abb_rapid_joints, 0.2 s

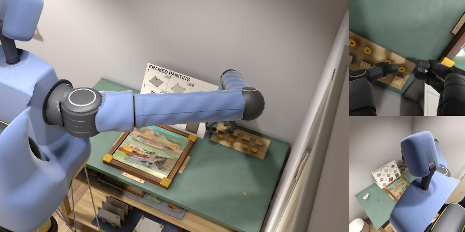R joints 88 57 -115 87 -63 0 5, 751 -539 97, -1 0 -100, -42 91 0, 36, tips 0 -30 158, 15 28 160, -15 28 160. Torso joints 925. Base. Camera -646 -861 1571, 66 28 -70, 43 -90 5
MoveAbsJ [88.0,57.4,-115.3,87.1,-63.2,0.1,5.2], vmax, fine, tool0;
g_MoveTo 35.8;
Set_thumb [0.0,-30.2,158.4];
Set_index [15.2,28.1,159.8];
Set_middle [-15.2,28.1,159.8];
Set_torso [925.2];
Set_base [0.0,0.0,0.0];

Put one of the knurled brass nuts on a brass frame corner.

MoveAbsJ [88.5,57.3,-116.5,85.1,-62.3,1.1,-0.3], vmax, fine, tool0;
g_MoveTo 35.9;
Set_thumb [0.0,-30.4,158.5];
Set_index [15.2,28.3,160.0];
Set_middle [-15.2,27.9,159.8];
Set_torso [927.8];
